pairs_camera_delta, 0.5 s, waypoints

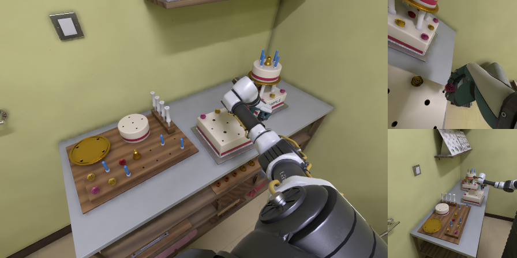R 285 -42 864, 1 72 70, 95 -22 22, 19, tips 15 28 124, 24 63 125, 6 61 125, -10 43 56, -22 42 51. Base. Head -41 44. Camera 717, 0 -72 -70

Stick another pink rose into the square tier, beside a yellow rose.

position x=+0 y=+8 z=+1 grip=-14 thumb thumb_x=+1 thumb_y=+15 thumb_z=-4 index index_x=-1 index_y=-8 index_z=-3 middle middle_x=-1 middle_y=-7 middle_z=-3 ring ring_x=+0 ring_y=+0 ring_z=+0 little little_x=+0 little_y=+0 little_z=+0 | base forward=+0 left=-1 turn_left=+0.0 | head pan=+0.8 tilt=-0.3
